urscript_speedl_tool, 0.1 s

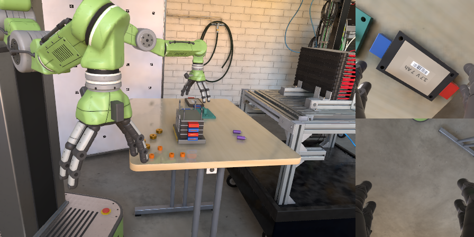R -122 259 451, 0 100 0, 74 0 68, 126, tips 18 -74 147, 18 74 147, -18 74 147, -18 -74 147. L 113 361 1382, 0 100 0, -68 0 74, 126, tips 19 81 143, 18 -80 143, -18 -79 143, -18 82 142. Base. Camera 1099, 2 33 94, 100 -5 0

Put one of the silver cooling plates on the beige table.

speedl(in_tool([0.000, 0.000, 0.000, 0.00, 0.00, 0.00]), a=5) # right
rq_move(0) # right
set_thumb([0.000, 0.000, 0.000]) # right
set_index([0.000, 0.000, 0.000]) # right
set_middle([0.000, 0.000, 0.000]) # right
set_ring([0.000, 0.000, 0.000]) # right
speedl(in_tool([0.053, -0.091, -0.117, 0.04, 0.01, -0.22]), a=5) # left
rq_move(6) # left
set_thumb([0.000, -0.030, 0.000]) # left
set_index([0.000, 0.050, 0.010]) # left
set_middle([0.000, 0.028, 0.005]) # left
set_ring([0.000, -0.047, 0.015]) # left
set_base([0.000, 0.000, 0.00])
